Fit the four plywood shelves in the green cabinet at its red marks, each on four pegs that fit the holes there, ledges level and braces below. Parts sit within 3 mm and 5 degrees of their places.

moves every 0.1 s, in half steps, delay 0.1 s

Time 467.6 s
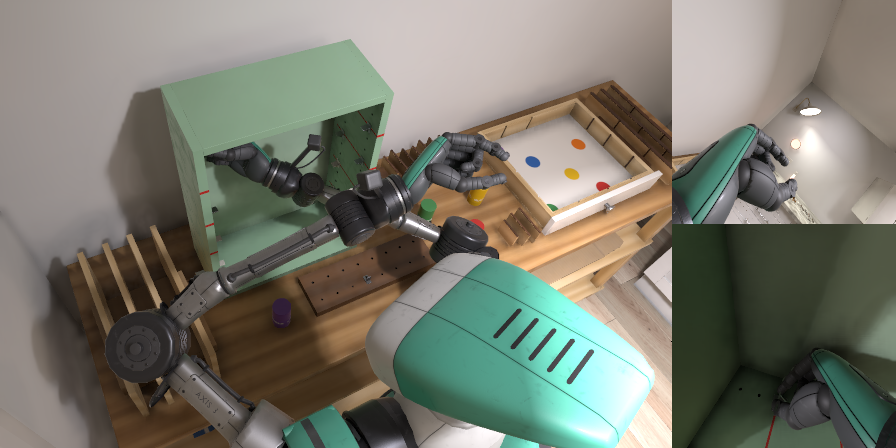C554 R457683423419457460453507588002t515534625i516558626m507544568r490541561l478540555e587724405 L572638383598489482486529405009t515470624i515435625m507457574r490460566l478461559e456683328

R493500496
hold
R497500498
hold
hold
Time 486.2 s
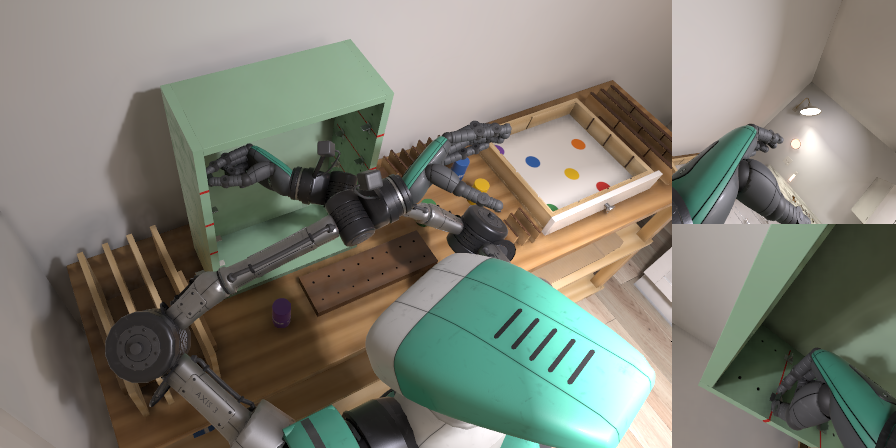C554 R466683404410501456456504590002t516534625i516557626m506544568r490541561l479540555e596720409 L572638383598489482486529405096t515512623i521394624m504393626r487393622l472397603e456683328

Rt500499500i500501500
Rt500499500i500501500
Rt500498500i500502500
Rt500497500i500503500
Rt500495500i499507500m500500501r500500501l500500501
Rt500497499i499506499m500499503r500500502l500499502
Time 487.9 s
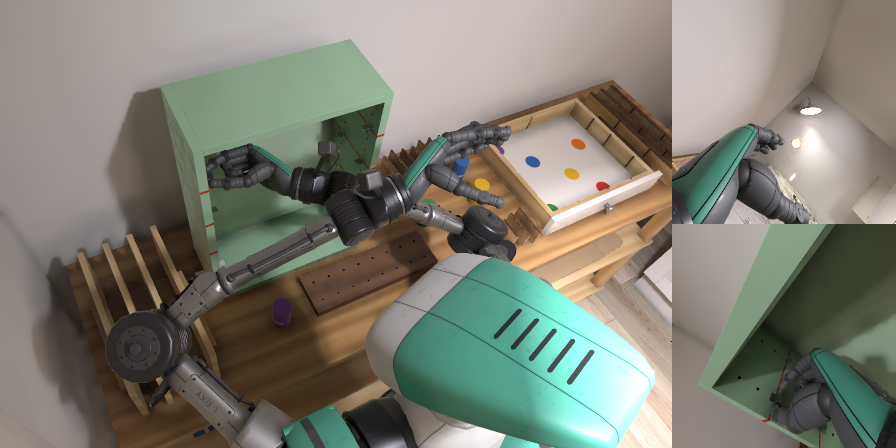C554 R467683404410501456457504590010t516529625i515564625m506543574r490540566l478539559e596720410 L572638382598490482486529405087t515502625i520401626m504400625r487399622l472400604e456684328

R532498517 L501488484500496519500t500490500i501511500m500512500r500512500l500505503
R546500521498500499500 L499484480501494524500t500488500i500511500m500512500r500512500l500507503
R554500519496498499500 L498482477500494529500t500487500i500512500m500512500r500512500l500509503
R546500492486490500500e549494506 L494480472500494533500t500489500i500512500m500512500r500512500l500512501
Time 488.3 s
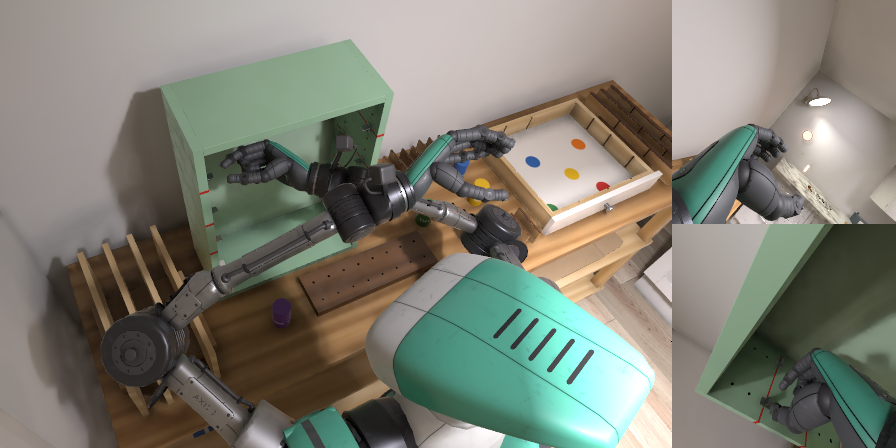C554 R475683408410500457457505590010t516529625i515564625m506543574r490540566l478539559e603720411 L572635379599506486485527405058t515488625i521415626m504415625r487415622l472408608e456680327

R527502456477484499500e528496502 L492482468501494534500t500491500i500512500m500512500r500512500l500512500
R501502426473482497500 L487486465501494532500t500491500i500512500m500512500r500512500l500510499
R482500411474480495500 L484490466501496527500t500500499i500502500m500501500r500506500l500509500
R470500408476480496500 L485496468500498522500t501497499i500503499m500501499r500504500l500509500
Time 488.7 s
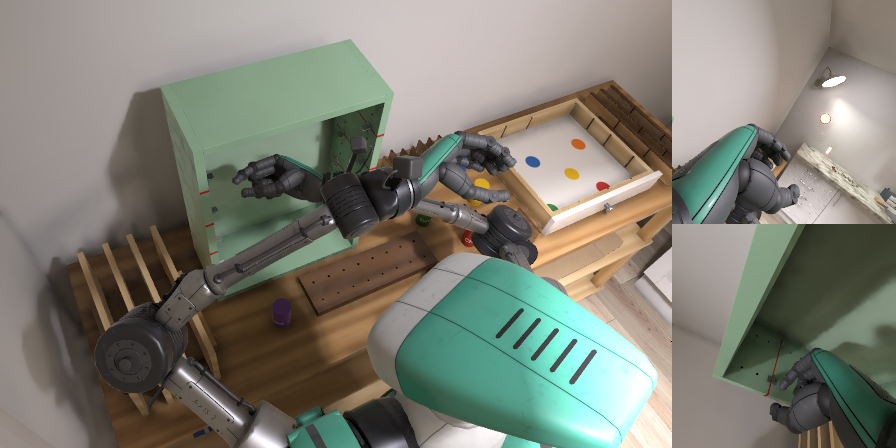C554 R479683397415493447447521582010t516529625i515564625m506543574r490540566l478539559e609720411 L570633373595529490484523404031t515477625i521431626m504429626r487430622l472423609e456673323

R465496407477482495500 L487500472501498517500t500498500i500502500m500504500r500502500l500504500
R464496409477484495500e440502489 L493500478501500513500m500505500l500503500
R464494409479484496500e441500487 L497500483499500509500t500497500i500502500m500504500
R467494416481486497500 L497500493499500504500t500496499i500503499
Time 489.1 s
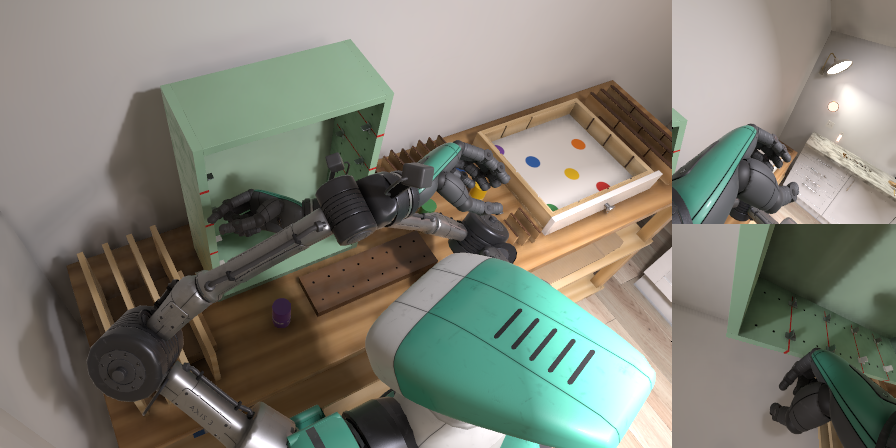C554 R472682377422486438438536570010t516529625i515564625m506543574r490540566l478539559e597722409 L567633367591540491482521404027t515475624i521432626m504432625r487433622l472430609e456670320

R473492425483488496500 Lt500499500i500501500
R480492436488490497500 Lt500497500i500502500m500501500
R488494449492492497500 L503500499t500498500
R493496464 Lt500501500i500499500
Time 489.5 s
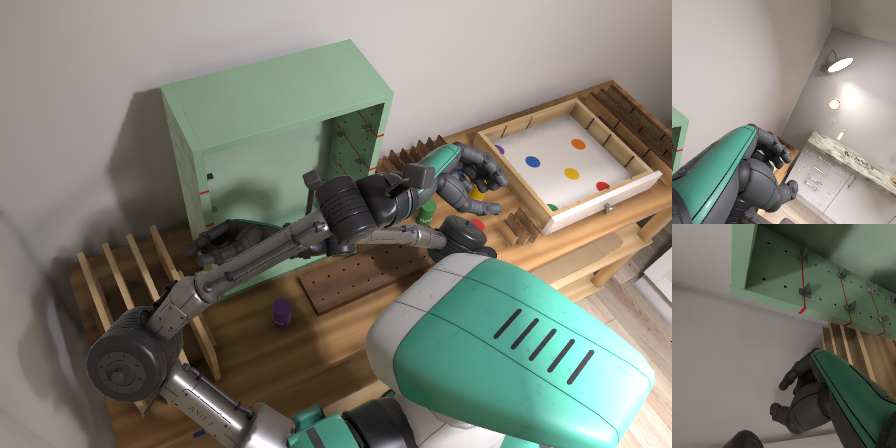C554 R467680361428480434433545560010t516529625i515564625m506543574r490540566l478539559e586723405 L567633367591541491482521404023t515472624i521435625m504433625r487433622l472430609e456670320

R495496478497498501500
R499496490498498499500
hold
R500500500
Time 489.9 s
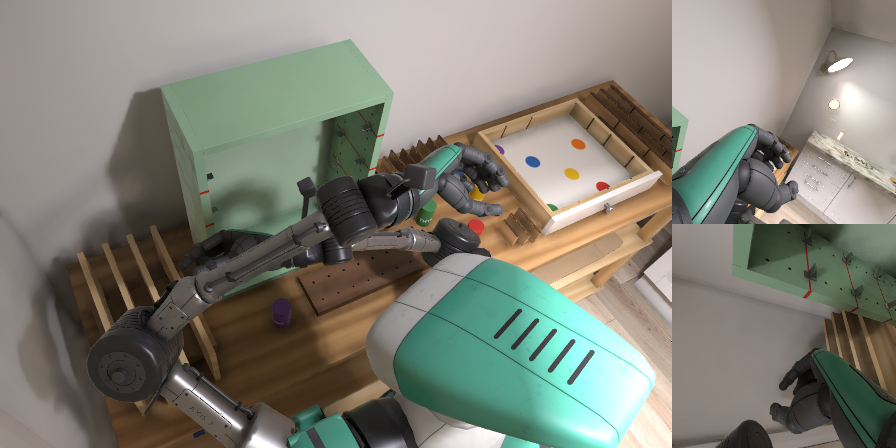C554 R466679357429480433433546558010t516529625i515564625m506543574r490540566l478539559e582724403 L567633367591541491481521404025t515473624i521433625m504434625r487433622l472430609e456670320

hold
R501498498 L500498500
R501490498e498504492 L501492498e502498504
R502480497e493508478 L503480495e507496512
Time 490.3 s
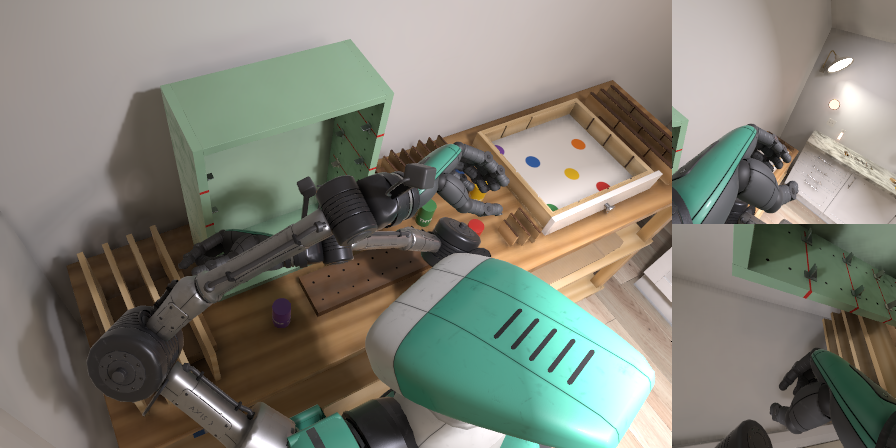C554 R466679357429480433433546558010t516529625i515564625m506543574r490540566l478539559e582723403 L567633367591541491482520404025t515473624i521433625m504434625r487433622l472430609e456670320

R502468497e492502468 L503470495502500501500e509488515
R502460497502500501500e494490465 L503460495e510480514
R502450497e494478465 L502450497m500499500e514474512
R501444498e490472467 L501444498e516470513
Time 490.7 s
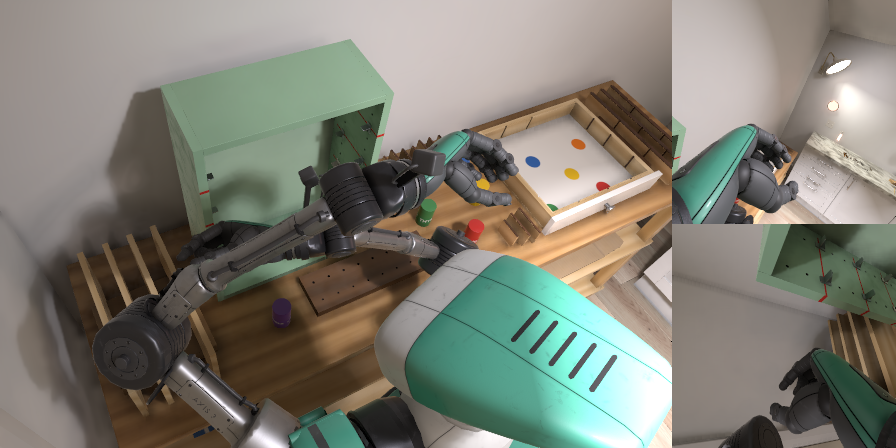C554 R466671356429480432432545558010t516529625i515564625m506543574r490540566l478539559e580723398 L568625366591541492481521404025t515473624i521433625m504434625r487433622l472430609e458667322

R500450500e494470472 L500450500e513470509
R499458502e499470476 L500460500e511472502
R499460502e502468479 L499462502e507472500
R500460500e500468478 L500458500e509470501
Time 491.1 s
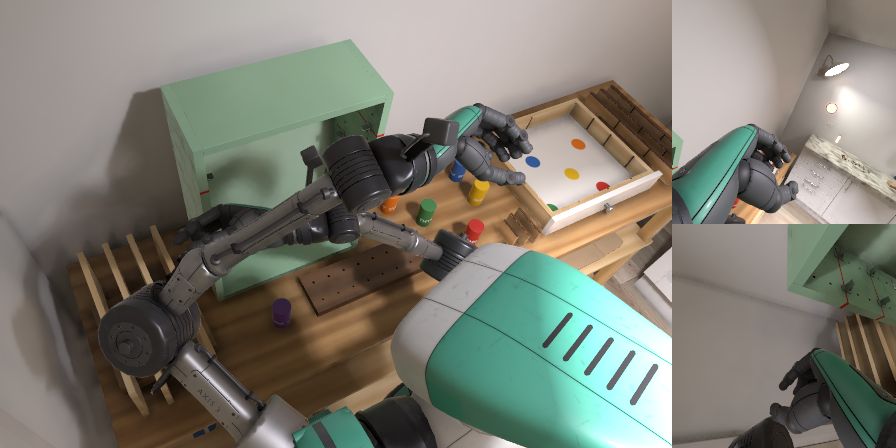C554 R466660356429480433432545558010t516529625i515564625m506543574r490540566l478539559e579716391 L568615365591542491481521404025t515473624i521433625m504433625r487433622l472430609e461660324

R500462500e502468479 L500460500e507470500
R500462500e502466482 L500460500e507470500
R500460500e500466481 L499460502e509470501
R500460500e499466480 L501460503e509470501
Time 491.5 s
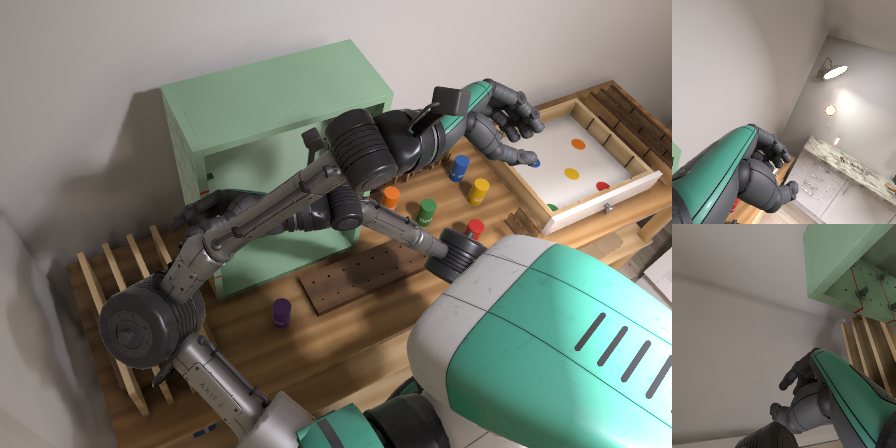C554 R466652356429480432432545558010t516529625i515564625m506543574r490540566l478539559e579709387 L568606366591542491481521404025t515473624i521433625m504433625r487433622l472430609e463653324

R499460502e500466481 L500460500e509468501
R499458502e499464483 L500458500e508468503
R500458500e498464482 L499458502e508468503
R500460500e496466481 L499458502e509470504
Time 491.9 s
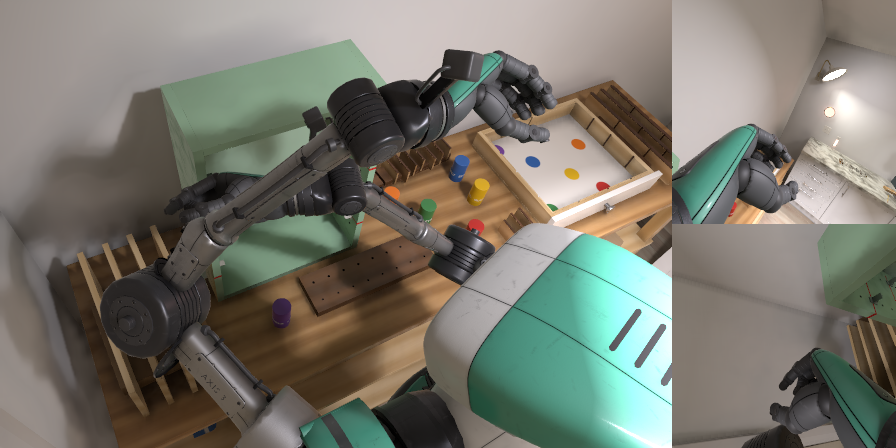C554 R466643357429480432432546558010t516529625i515564625m506543574r490540566l478539559e579701383 L568597366591542491481521404025t515473624i521433625m504433625r487433622l472430609e465646325

R499462502e496468481 L499460502e508472506
R499464502e497470479 L499462504e508474506
R499468502497500501500e498474477 L499468504e507476504
R500478500e499482476 L500478500e504486505
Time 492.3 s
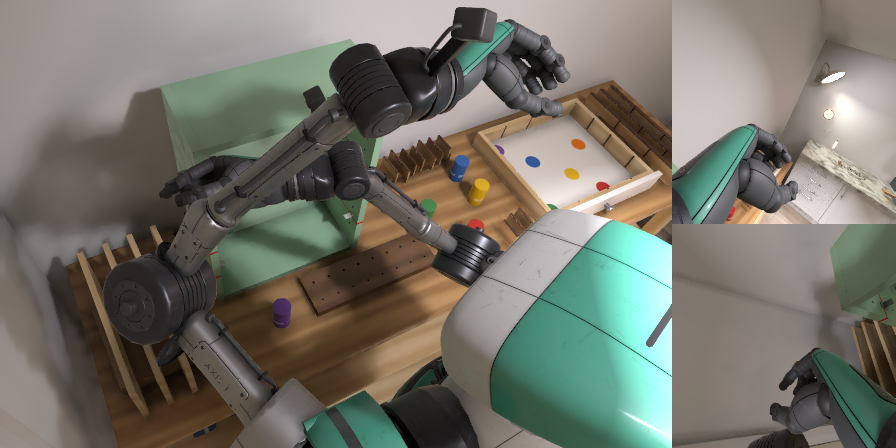C554 R466634357429480432432546558010t516529625i515564625m506543574r490540566l478539559e578694379 L567588367591541491481521404025t515473624i521433625m504433625r487433622l472430609e467640326

R500490500e497496479 L500490500498500499500e504500508
R500498500e496502488 L499498502e504506505
Re495504497
hold
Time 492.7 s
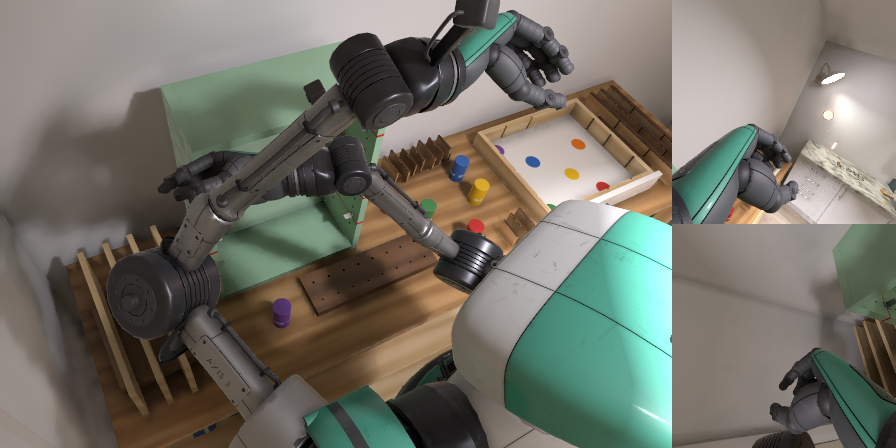C554 R466633357429479433432546557010t516529625i515564625m506543574r490540566l478539559e578692375 L567587367591541491481520404025t515473624i521433625m504433625r487433622l472430609e468639327

hold
hold
B499500496
B497501488
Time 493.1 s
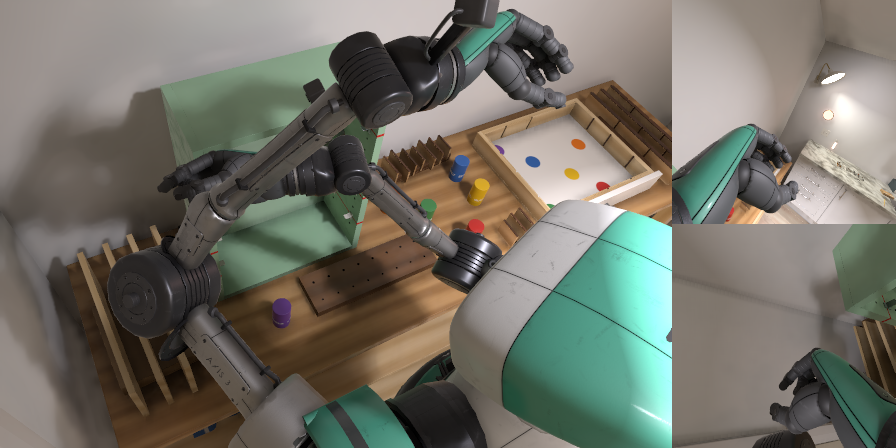C554 R466633357429479433432546557010t516529625i515564625m506543574r490540566l478539559e577692375 L567587367591541491481520404025t515473624i521433625m504433625r487433622l472430609e468639327

B493501476
B490502465
B487503455
B484504445
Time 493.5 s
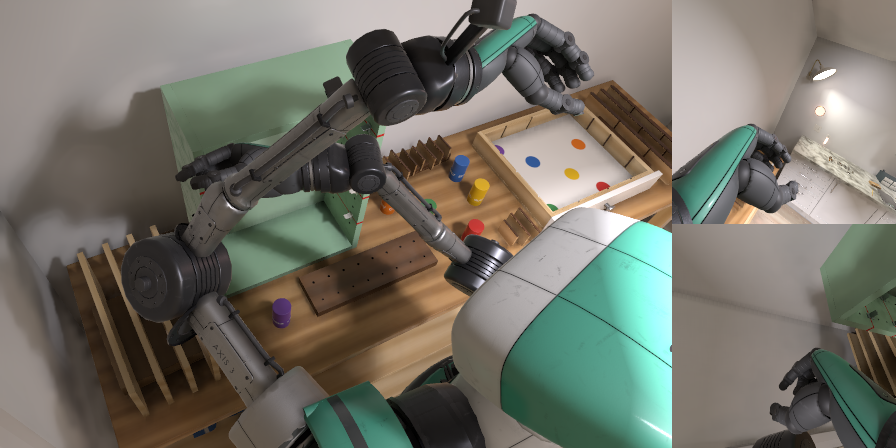C554 R472633363424479439437546563010t516529625i515564625m506543574r490540566l478539559e583692372 L573587364590541483473520406025t515473624i521433625m504433625r487433622l472430609e471639332

B482504437
B481504431
B480505427
B479505424
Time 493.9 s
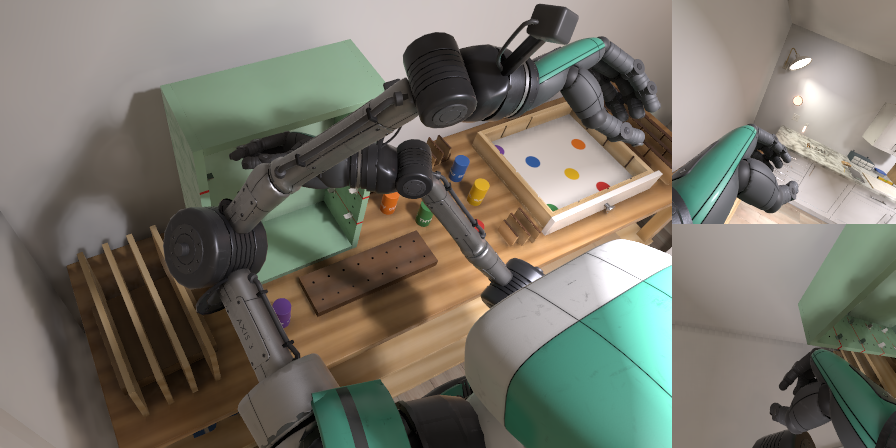C554 R488633373413479455451546574010t516529625i515564625m506543574r490540566l478539559e598692361 L588587354585541466456520413025t515473624i521433625m504433625r487433622l472430609e480639342

B478506422
B478506422
B479505424
B480504428
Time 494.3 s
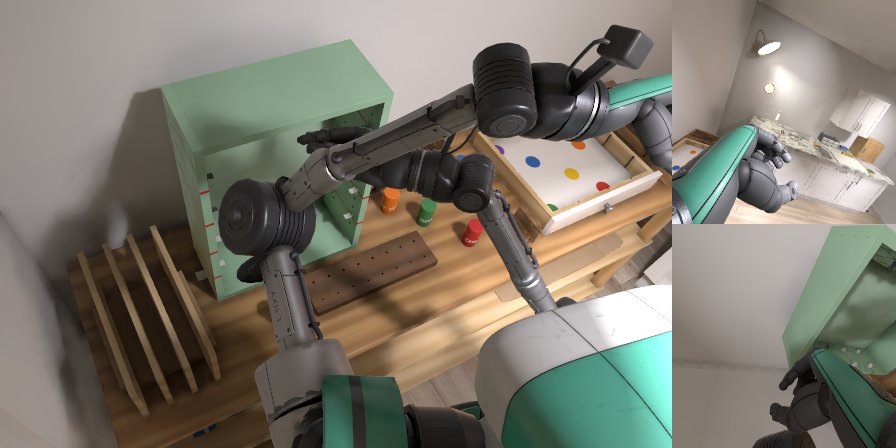C554 R509633380405479476469546583010t516529625i515564625m506543574r490540566l478539559e613692344 L602587339574541447436520426025t515473624i521433625m504433625r487433622l472430609e494639353

B481504433
B483504440
B486504449
B488503459
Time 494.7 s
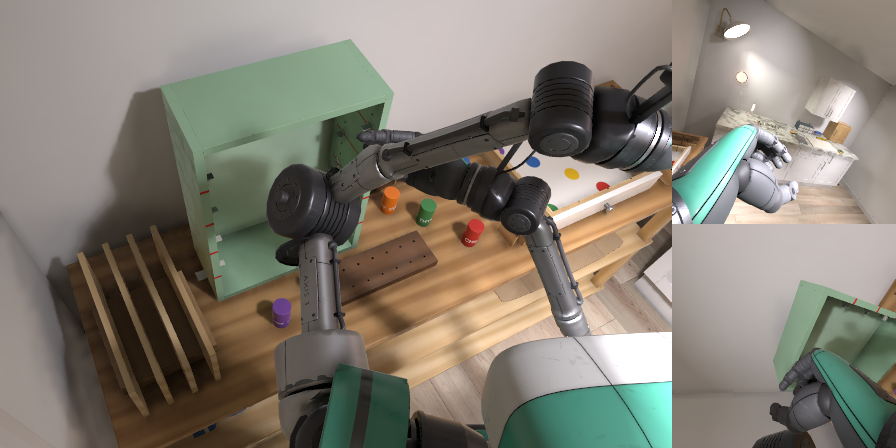C554 R528633383402479495486546588010t516529625i515564625m506543574r490540566l478539559e623692326 L611587324563541434423520439025t515473624i521433625m504433625r487433622l472430609e508639359

B491502469
B495501480
B498500491
hold
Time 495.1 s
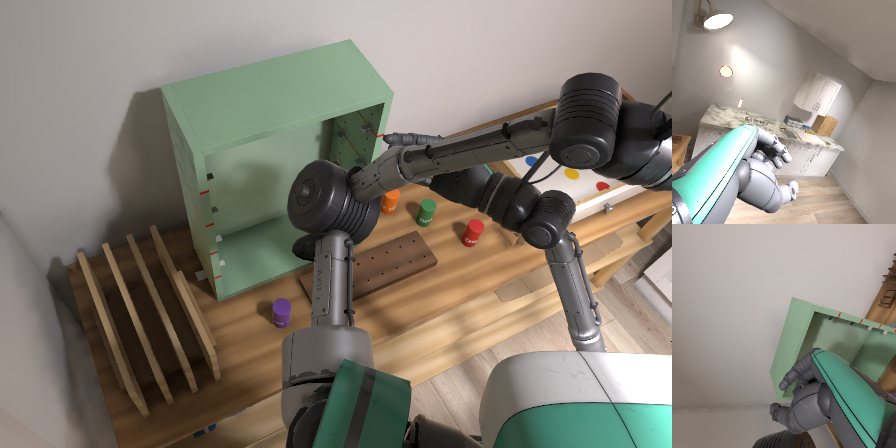C554 R535632383402479503493546589010t516529625i515564625m506543574r490540566l478539559e626692317 L613587318557541429418520446025t515473624i521433625m504433625r487433622l472430609e515639361

hold
hold
hold
hold
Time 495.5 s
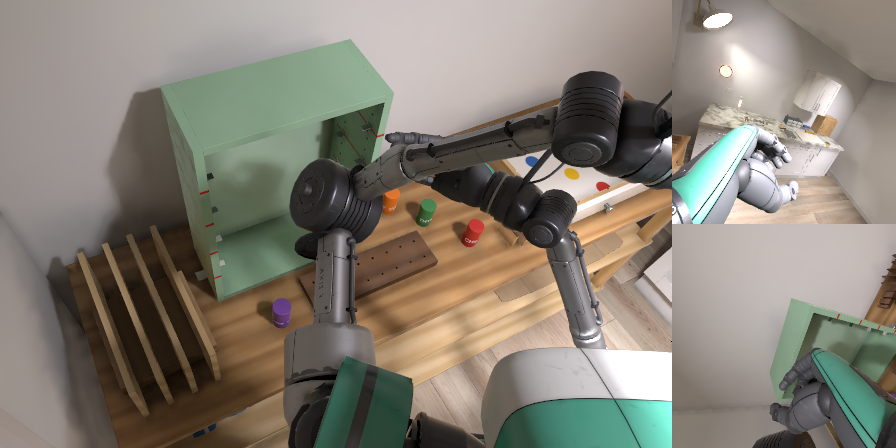C554 R535633384402479503493546588010t516529625i515564625m506543574r490540566l478539559e626692317 L613587318557541429418520446025t515473624i521433625m504433625r487433622l472430609e516639361

hold
hold
hold
L490502508501500498500
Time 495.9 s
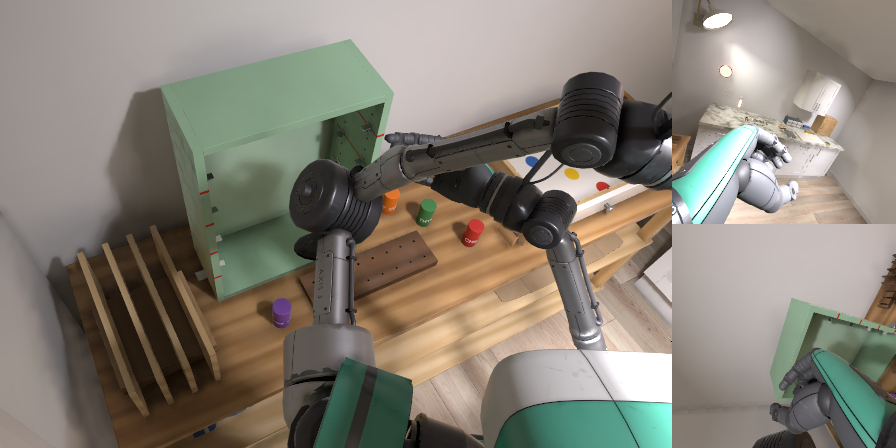C554 R535633383402479503493546588010t516529625i515564625m506543574r490540566l478539559e626692316 L613587318557541429418520446025t515473624i521433625m504433625r487433622l472430609e516639361

L476506515504498498500
L456514526508498496500
L441520535510498492500
L427526545513494492500
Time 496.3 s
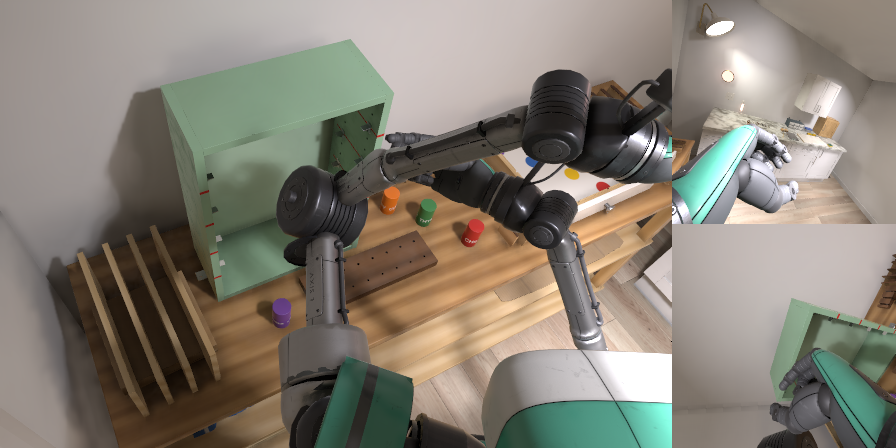C554 R536633383402479503493546588010t516529625i515564625m506543574r490540566l478539559e626692316 L607589322559542431420525446025t515473624i521433625m504433625r487433622l472430609e511642361

L418532549514492493500
L412534550517492492500
L413534548517490492500
L413534548517488492500
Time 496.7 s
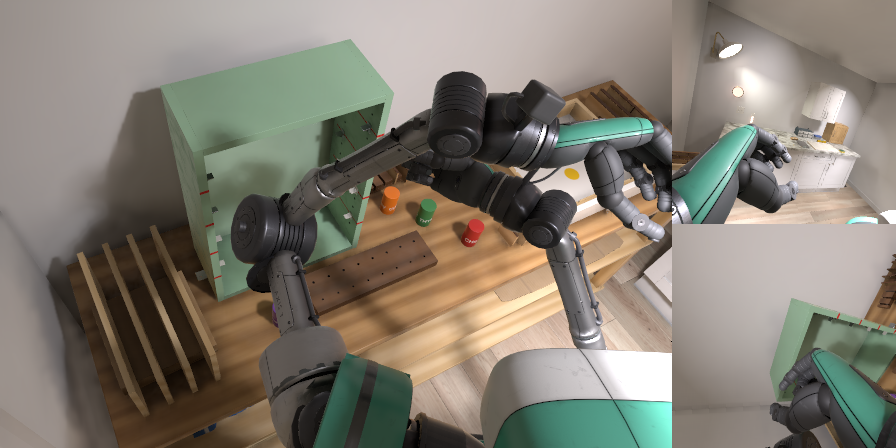C554 R535633383402479503493546588010t516529625i515564625m506543574r490540566l478539559e626692316 L589596334566545440425536444025t515473624i521433625m504433625r487433622l472430609e496654359

L411536547518486495500
L413536545519486496500
L412538542520484499500
L411540540522482500500
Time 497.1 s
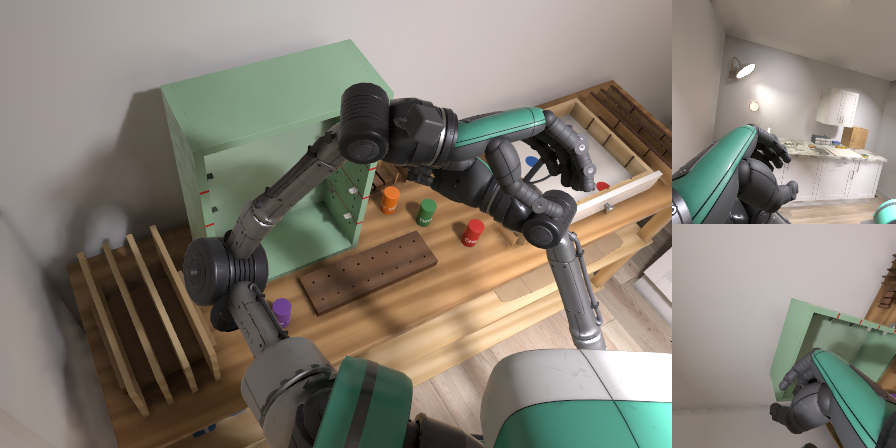C554 R535633383402479503493546588010t516529625i515564625m506543574r490540566l478539559e626692316 L570604344574549454434547442025t515473624i521433625m504433625r487433622l472430609e480667350

L411540540522482503500
L413542538522484507500
L415546537521484509500
L416550536521484512500
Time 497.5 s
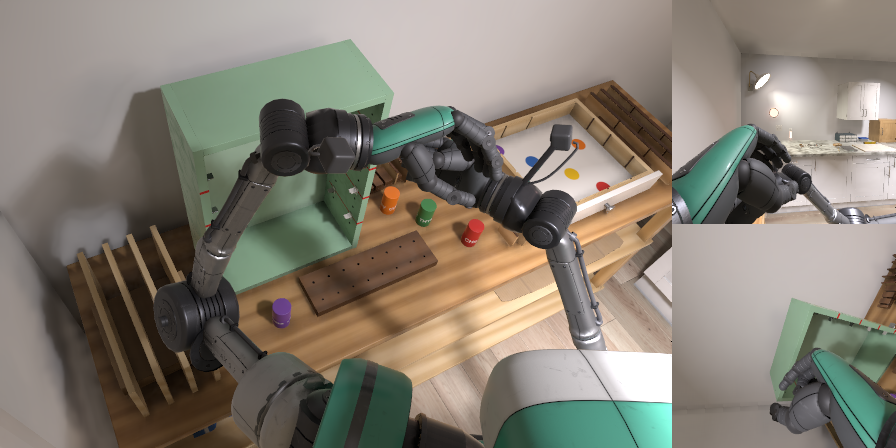C554 R535633383402479503493546588010t516529625i515564625m506543574r490540566l478539559e626692316 L551614353578557473440555441025t515473624i521433625m504433625r487433622l472430609e471677338

L419556532522486514500
L424562531520486513500
L427570531516486513500
L431574529511486512500
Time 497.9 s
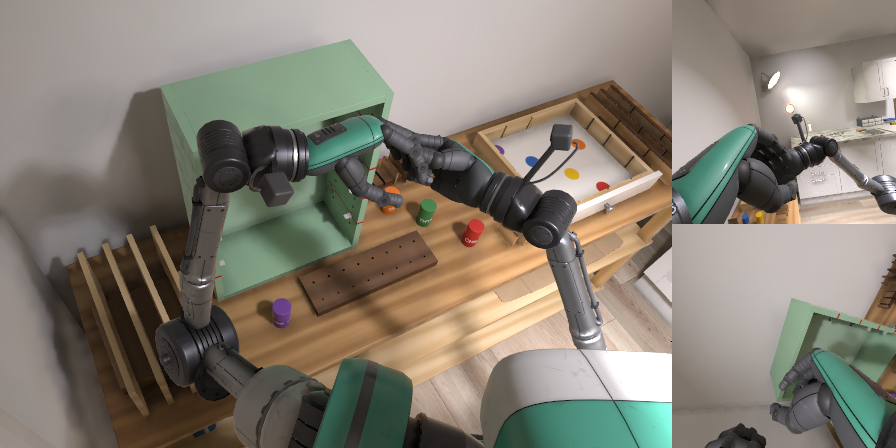C554 R535633383402479503493546588010t516529625i515564625m506543574r490540566l478539559e626692316 L534627361575566491442558443025t515473624i521433625m504433625r487433622l472430609e471689331

L435578526509488511500
L436580525509488511500
L435582522509486511500
L437582519508486513500e516540451
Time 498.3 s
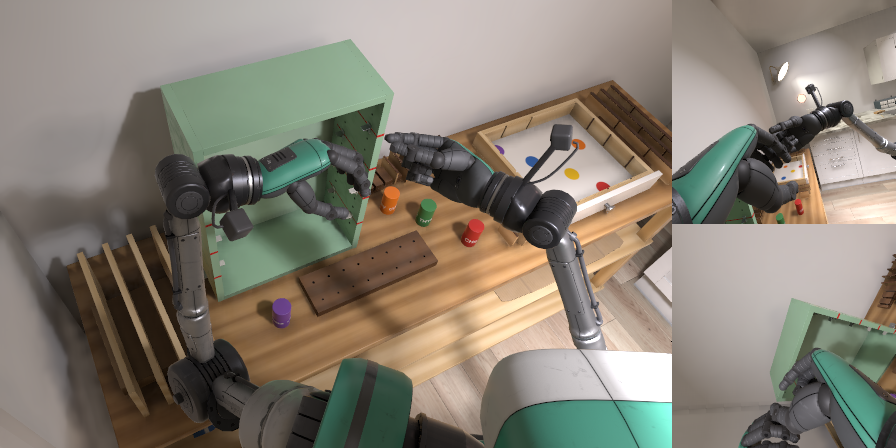C554 R535633383402479503493546588010t516529625i515564625m506543574r490540566l478539559e626692316 L519644367570571504443558442025t515473624i521433625m504433625r487433622l472430609e475700322

L440582515507488514500e497530436
L439582512506488513500e498526434
L437582511506488513500e498522434
L436582510506488513500e496516433
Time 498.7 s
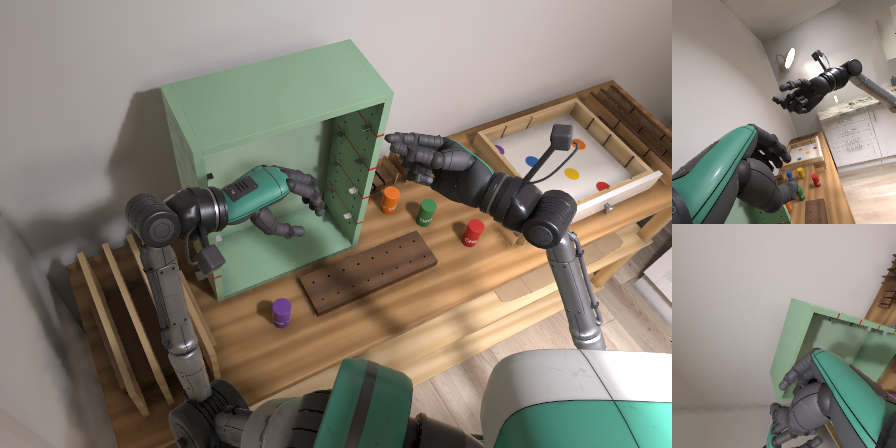C554 R535633383402479503493546588010t516529625i515564625m506543574r490540566l478539559e626692316 L505663370563577514444557440025t515473624i521433625m504433625r487433622l472430609e477708309

L437582509506490513500e501514443
L436580506504490515500
L433578504506490516500
L430576504505492518500
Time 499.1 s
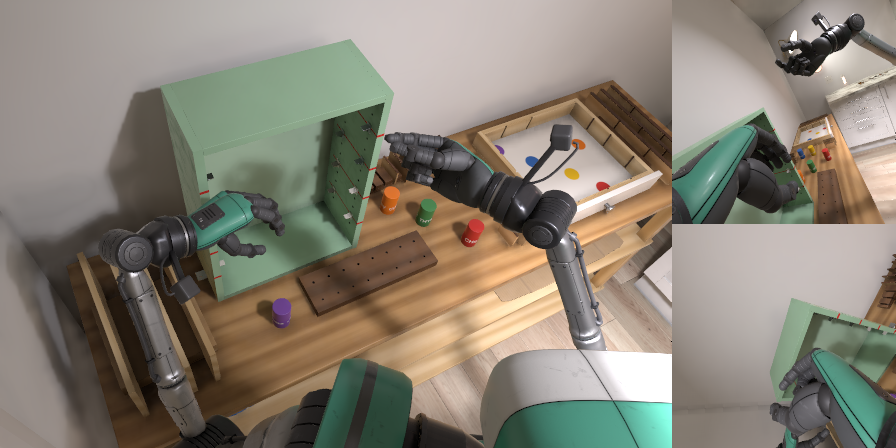C554 R535633383402479503493546588010t516529625i515564625m506543574r490540566l478539559e626692316 L491681372553582522443553438025t515473624i521433625m504433625r487433622l472430609e478712297

L430576504503492517500e487494455
L430574504502494518500e479488455
L428574503502498518500e483488475
L427572509501500520500
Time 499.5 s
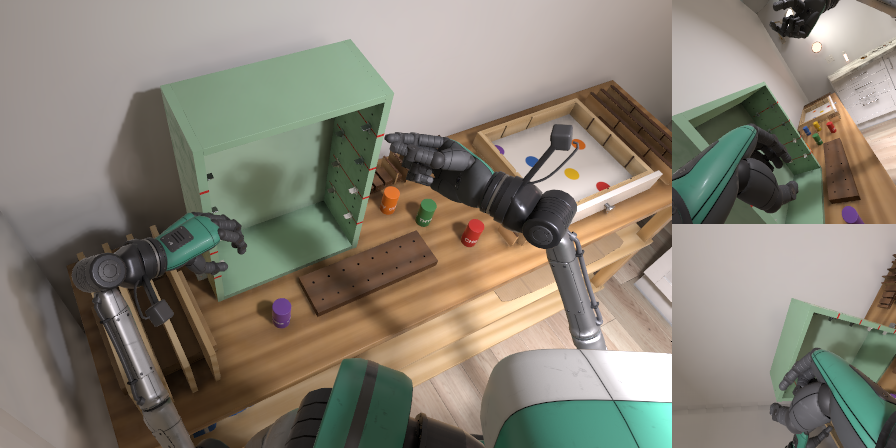C554 R535633383402479503493546588010t516529625i515564625m506543574r490540566l478539559e626692317 L475698373541587526440548436025t515473624i521433625m504433625r487433622l472430609e477711288

L427570516497502522500
L429566525495508523500
L434562531492514526500
L446550531488518528500
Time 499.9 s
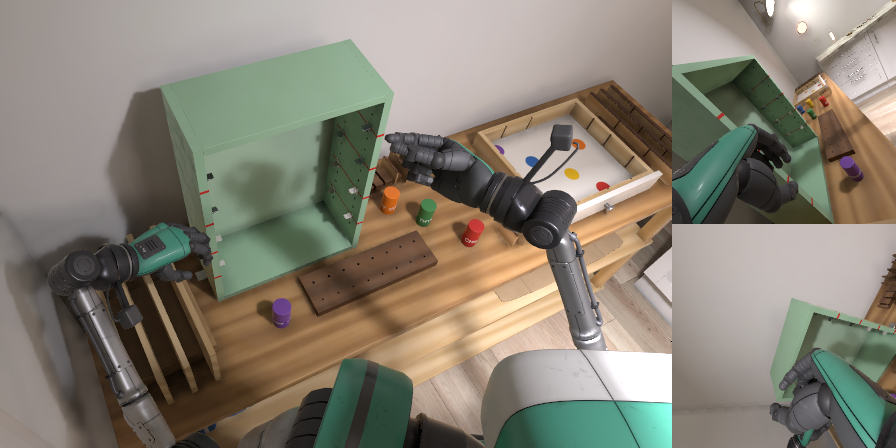C554 R535633383402479503493546588010t516529625i515564625m506543574r490540566l478539559e626692316 L458714376529593523430536438025t515473624i521433625m504433625r487433622l472430609e471707289

L460540528487520527500
L474530521485522526500
L486526514483524525500
L492526509485524523500
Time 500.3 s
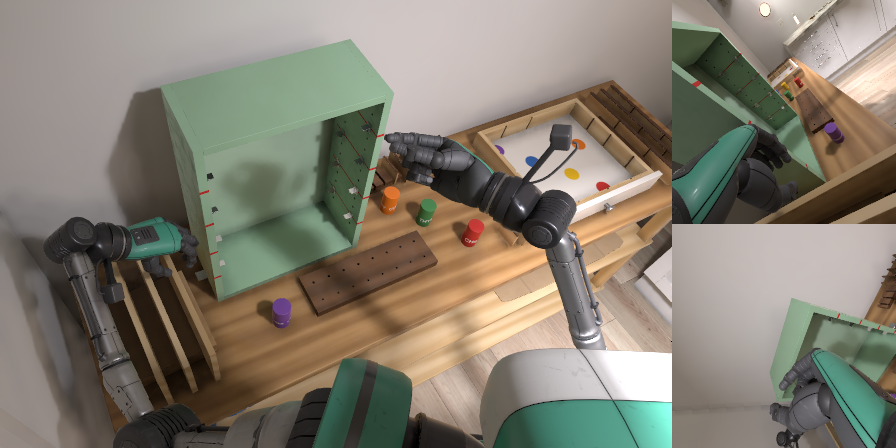C554 R535633383402479504493546588010t516529625i515564625m506543574r490540566l478539559e626692316 L450723381512599509416515449025t515473624i521433625m504433625r487433622l472430609e463698297

L494532506487522520500
L496544502491514513500
L499550502496506507500
L502542501500502500500
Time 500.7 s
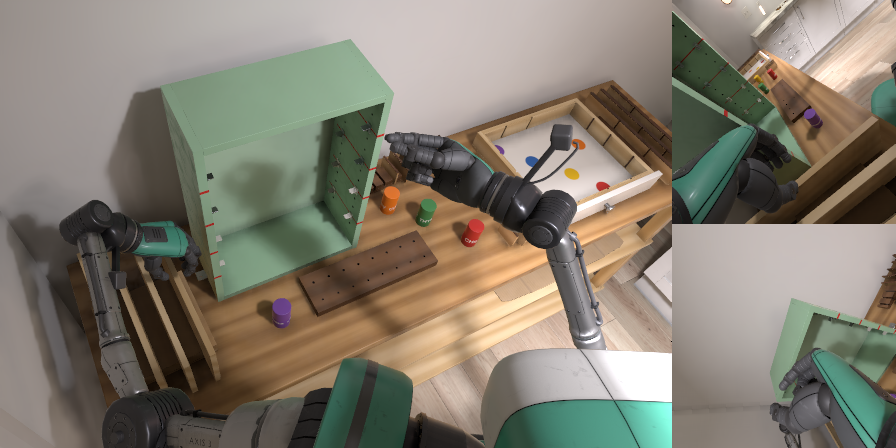C554 R535633383402479503493546588010t516529625i515564625m506543574r490540566l478539559e626692316 L448731382500600499408500460025t515473624i521433625m504433625r487433622l472430609e459693302

L502528501
L502514501501498498500
hold
hold
